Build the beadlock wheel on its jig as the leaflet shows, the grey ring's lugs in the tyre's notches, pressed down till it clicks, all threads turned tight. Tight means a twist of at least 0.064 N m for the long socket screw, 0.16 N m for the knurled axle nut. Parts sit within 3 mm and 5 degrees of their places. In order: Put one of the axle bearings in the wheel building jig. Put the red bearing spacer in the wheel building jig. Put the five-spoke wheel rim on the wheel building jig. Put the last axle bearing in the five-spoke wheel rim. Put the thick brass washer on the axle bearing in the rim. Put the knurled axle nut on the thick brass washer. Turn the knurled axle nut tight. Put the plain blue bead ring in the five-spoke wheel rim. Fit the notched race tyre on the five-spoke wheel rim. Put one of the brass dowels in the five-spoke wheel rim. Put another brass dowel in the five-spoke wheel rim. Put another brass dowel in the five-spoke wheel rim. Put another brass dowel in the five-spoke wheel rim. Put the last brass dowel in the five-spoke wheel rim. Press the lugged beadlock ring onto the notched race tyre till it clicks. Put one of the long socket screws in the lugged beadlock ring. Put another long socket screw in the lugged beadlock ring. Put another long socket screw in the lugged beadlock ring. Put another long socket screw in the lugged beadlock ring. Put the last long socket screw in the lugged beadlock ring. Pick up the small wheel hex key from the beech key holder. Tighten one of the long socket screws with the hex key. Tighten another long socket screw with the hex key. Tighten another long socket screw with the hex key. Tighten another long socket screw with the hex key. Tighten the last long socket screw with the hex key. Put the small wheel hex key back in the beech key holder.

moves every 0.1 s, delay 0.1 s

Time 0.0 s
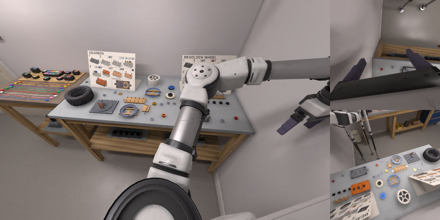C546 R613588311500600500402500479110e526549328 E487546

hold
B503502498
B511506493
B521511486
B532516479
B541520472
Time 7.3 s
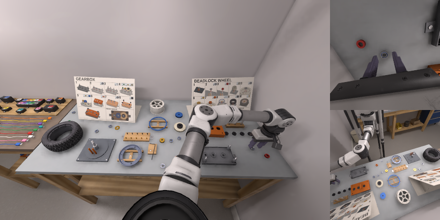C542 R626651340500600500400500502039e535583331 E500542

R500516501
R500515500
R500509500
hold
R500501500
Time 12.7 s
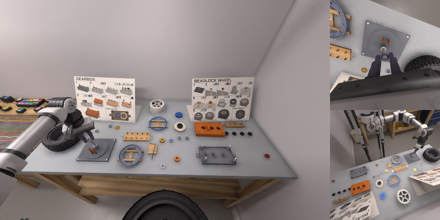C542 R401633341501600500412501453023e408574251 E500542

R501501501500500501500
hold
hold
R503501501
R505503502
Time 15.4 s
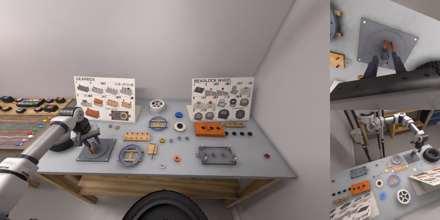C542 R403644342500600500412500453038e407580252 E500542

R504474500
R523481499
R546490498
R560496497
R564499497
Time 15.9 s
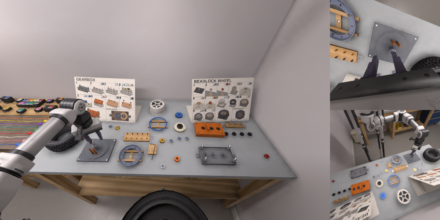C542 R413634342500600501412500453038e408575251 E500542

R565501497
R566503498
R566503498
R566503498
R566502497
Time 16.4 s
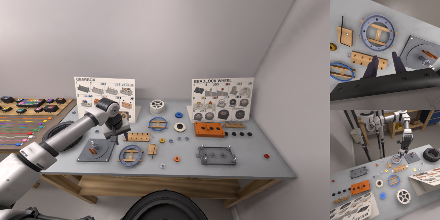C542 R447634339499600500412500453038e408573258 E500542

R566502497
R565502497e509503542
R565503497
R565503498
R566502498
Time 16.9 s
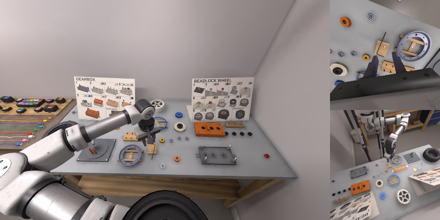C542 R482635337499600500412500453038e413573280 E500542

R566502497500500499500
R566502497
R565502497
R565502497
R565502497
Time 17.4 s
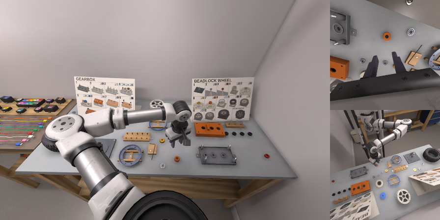C542 R518636335499600500412500453038e431571310 E500542

R566502497e555506544
R566502497
R565503497
R565502497
R565502497
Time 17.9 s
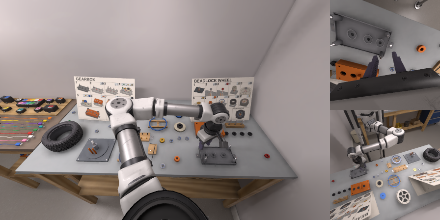C542 R553637333499600500412499453038e463573332 E500542

R565502497
R565502497
R565502498
R565502498
R565502498
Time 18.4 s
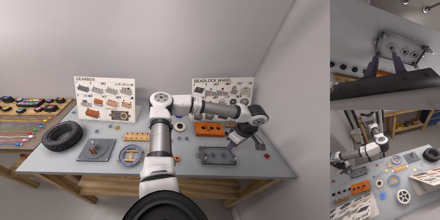C542 R588638331499600500412499453038e498574339 E500542

R565502497
R565504498
R564507498
R562514498
R556521499
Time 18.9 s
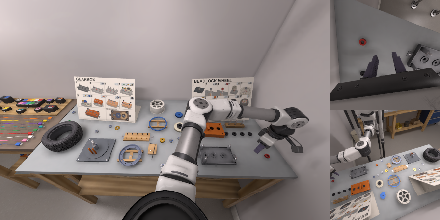C542 R623641328499600500412499453038e533576332 E500542

R535521501
R512516502
R500508503
hold
hold
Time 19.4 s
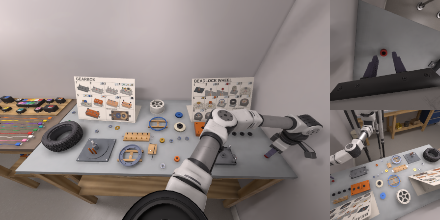C542 R638649328499600500412499453038e549582324 E500542

hold
R501507501
R503514502
R503515501
R501512500
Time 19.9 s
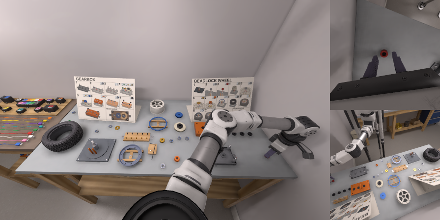C542 R639652328500600500412500453038e549583323 E500542

R500511500
R500510501
R500506500
R500502500
hold
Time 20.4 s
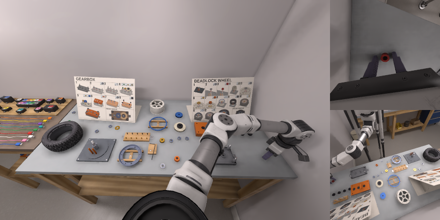C542 R639657328500600500412500453038e550586323 E500542

hold
R500501500500500500494
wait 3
R500501500500500499494
R500501500500500499494
R500501500500500500494
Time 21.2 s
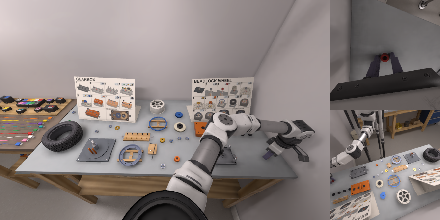C542 R639657328500600500412500453028e550586323 E500542

R501501500500500500494
R501501501500500500494
hold
R500498500500500500494
R500493500
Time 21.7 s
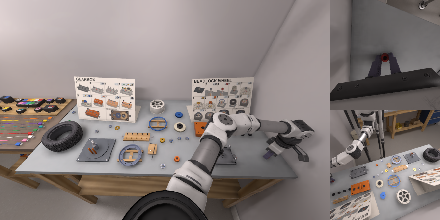C542 R639657328500600500412500453022e550586323 E500542

R490479501
R472463501
R456459502e454480526
R446468503
R441480503
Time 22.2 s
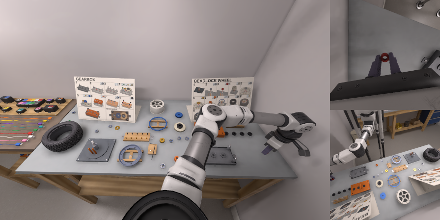C542 R629645329500600500412501453021e538579330 E500542

R436491503
R434496503
R433498503
R432498503
R432499503
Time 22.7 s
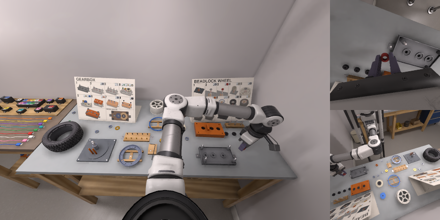C542 R595639331501600500412501453021e505575339 E500542

R432499503
R432498503
R433498503e433498481
R433498503e433499475
R433498503e437500470
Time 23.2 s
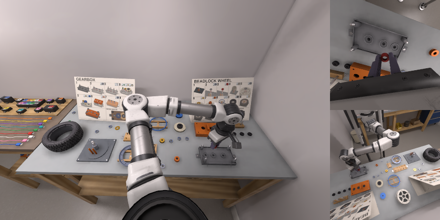C542 R559637333501600500412501453021e469573334 E500542

R432497503e439500464
R432498503
R433498503
R433498503
R433498503
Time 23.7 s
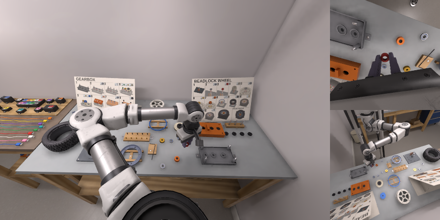C542 R523636335501600500412501453021e435573314 E500542

R433498503
R433498503
R434498503
R434498503500500501500e478503446
R433497503
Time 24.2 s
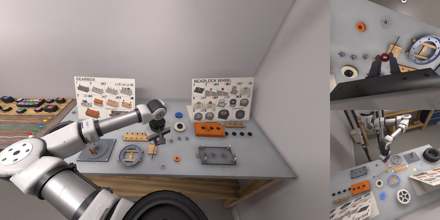C542 R488635337501600500412501453021e414572283 E500542

R433497503
R434498503
R434498502
R433498502
R433498503
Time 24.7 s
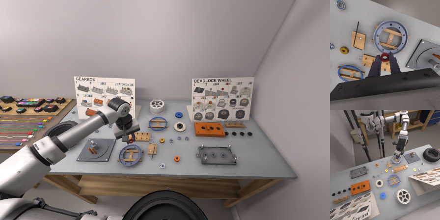C542 R452634339501600500412501453021e408573260 E500542

R434498503
R435498503
R434498503
R434498503
R449500502
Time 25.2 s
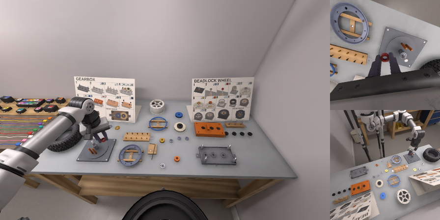C542 R416633341501600500412501453021e408573251 E500542

R475502502
R495503502500501501500
hold
hold
hold
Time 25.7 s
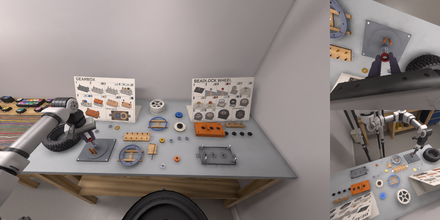C542 R402633342500600500411500454021e408574252 E500542

R501503500
R501507499e499507499
R500508499
R500507500
R500510500
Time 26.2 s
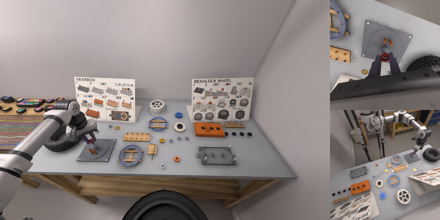C542 R403636342500600500411500454021e407577252 E500542

R500514500
R500515500
R500514500
R500511500
R500507500
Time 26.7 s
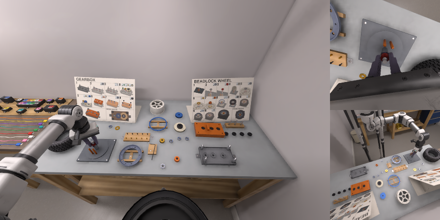C542 R403643342500600500411500454021e407580252 E500542

R500503500
hold
hold
R500500500500500500510
R500500500500500500504
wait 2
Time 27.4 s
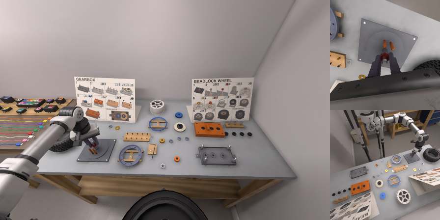C542 R403645342500600500411500454024e407581252 E500542

hold
hold
R500495501
R500486500
R500480500500488500500
R500478500500468500500
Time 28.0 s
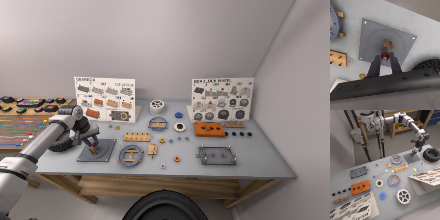C542 R403642342500600500411500454025e407579252 E500542

R509480508500453500500
R524486521500448500500
R536492532500448500500
R542496538500448500500
R544498539501447500500
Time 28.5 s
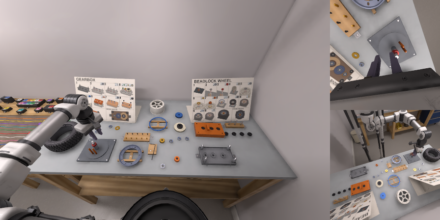C542 R412633350500600500471500404025e408573259 E500542

R544499539501447499500
R544499539501448499500
R545499540500448500500
R545499539500447500500e518501545
R544499539501447500500e521502545
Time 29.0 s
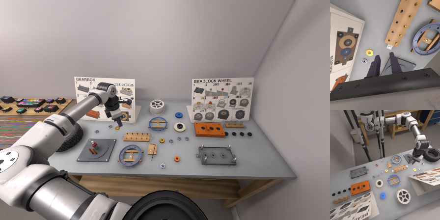C542 R436632370500600500562500422025e414571283 E500542

R544499539501447500500e524498543
R544498539501448500500
R544499539501448499500
R544499539501447499500
R544499539500447500500
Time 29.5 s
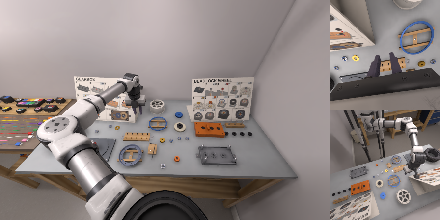C542 R460631391500600500600500507025e428569306 E500542

R545499539500448500500
R542500538501460500500
R537500537501480500500
R518505533
R489511526
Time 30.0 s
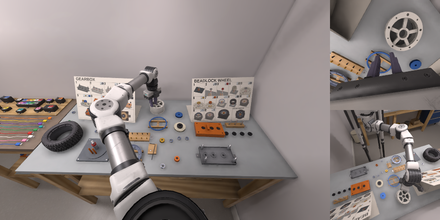C542 R483631412500600500567500574025e452570326 E500542

R476514517
R484513507
R496510501
hold
hold
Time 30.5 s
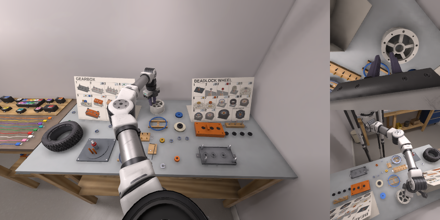C542 R478637419500600500567500574025e460575331 E500542

hold
hold
R498506500
R497512500
R497514500
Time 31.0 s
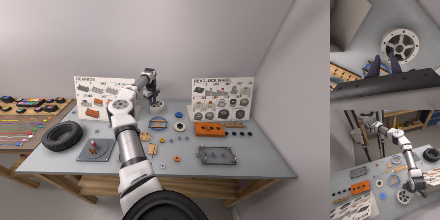C542 R478638419500600500567500574025e459575331 E500542

R499512500
R499511500
R500510500
R500506500
hold
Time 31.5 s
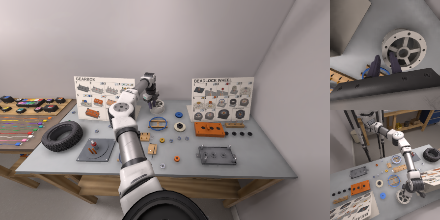C542 R477644419500600500567500574025e459578331 E500542

hold
R500500500500499500474
hold
hold
hold
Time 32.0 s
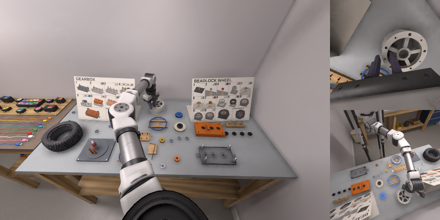C542 R477645419500600500566500575025e459579331 E500542

hold
hold
R503498498
R516488492
R526476484
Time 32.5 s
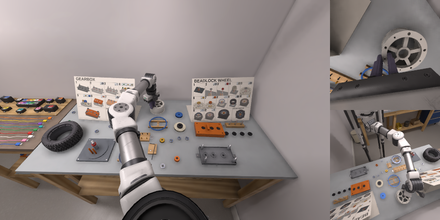C542 R478644419500600500566500575014e459578330 E500542

R510464475
R484460469
R464467464499499499500
R456477460499498499500
R453485457
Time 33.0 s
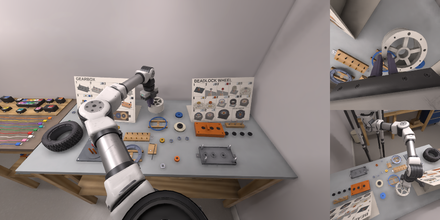C542 R474628403500600500566500575014e444568321 E500542

R452489455500499500500
R450491454500499500500
R450492454
R450492454500498500500
R450492454e474498447
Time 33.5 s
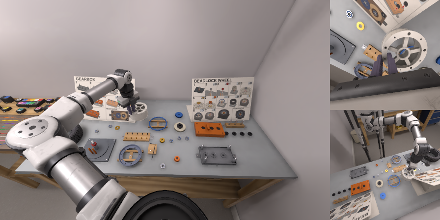C542 R448622380500600500565500576014e423562296 E500542

R450493454
R451496455499499499500
R451498455
R451499455500499500500
R452499455500498500500
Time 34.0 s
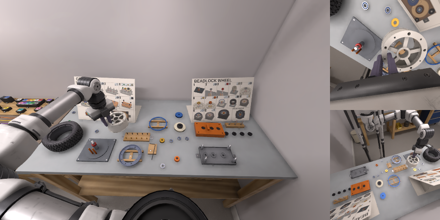C542 R421620356500600500563500578014e411562268 E500542

R452499455
R452500455500499500500
R455500457
R471501473500499500500
R490502491
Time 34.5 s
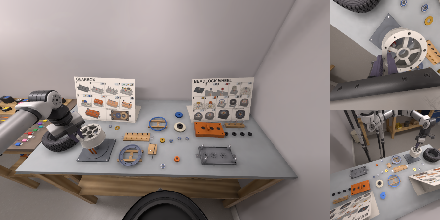C542 R396620333500600500561499579014e409563245 E500542

hold
R501501501
hold
R500499500
R500501501
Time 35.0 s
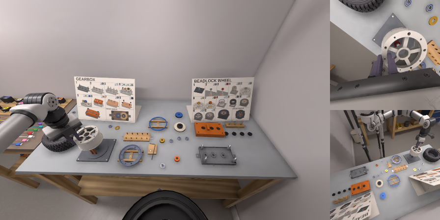C542 R395621332500600500561500579014e409563243 E500542

R501508501500501500500
R501517500
R500521500
R500522500
R500522500
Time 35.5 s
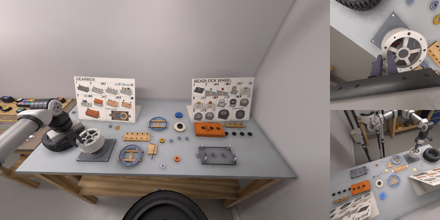C542 R395629332500600500561500579014e409566243 E500542

R500521500
R500516500
R501511500501501500500
R501509500
R500508500
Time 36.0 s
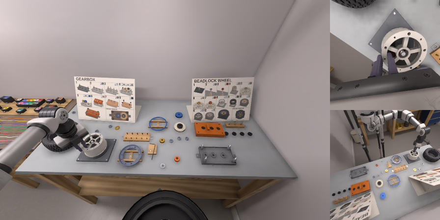C542 R396638332500600500562500578014e408571243 E500542

R499508500
R500507500
R500504500
hold
hold
R501502500
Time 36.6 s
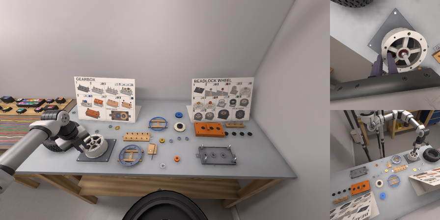C542 R395641333500600501562499578014e408572243 E500542

R501501501
R500500500
hold
hold
R500500499
R501500499
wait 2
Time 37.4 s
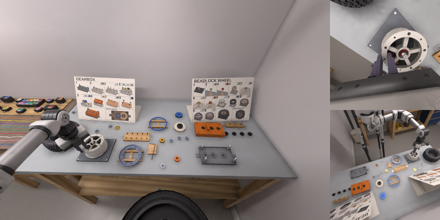C542 R395641332500600501562499578014e408572243 E500542

R502500499
R502500500
hold
R501502500
hold
R501503500
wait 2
R501502500
R500501501
hold
R499501500
R500500499
R500500498
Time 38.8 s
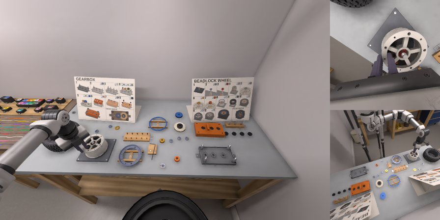C542 R395641333500600500562500578014e408572243 E500542

R501500498
hold
R502500498
R503500499
R502500500
hold
R501502500
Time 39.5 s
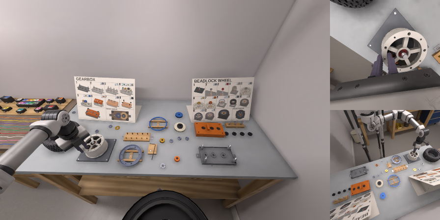C542 R395641333500600501562499578014e408572243 E500542

R501503499
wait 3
R501502499499500500510
R501500499499500500508
hold
R501499499
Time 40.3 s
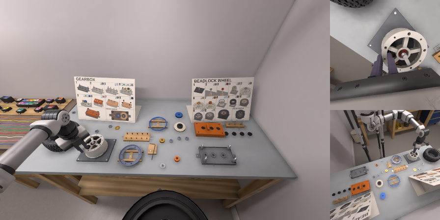C542 R395641332500600500562500578014e408572243 E500542

R501497501
R500495501
R499492501
R499490500
R500492500
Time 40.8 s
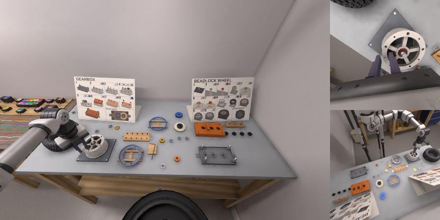C542 R395639333500600500562500578022e408571243 E500542

R500497500
hold
hold
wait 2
R500496500500500500504
R504492500
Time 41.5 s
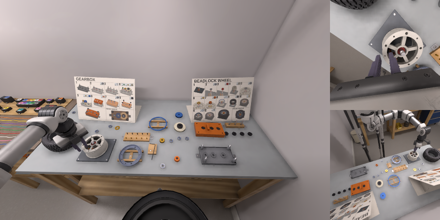C542 R395637333500600500562500578022e408570243 E500542

R523490498e501496495
R545491497500501500500e501497493
R559494496e501495494
R565498496e501493498
R566500496
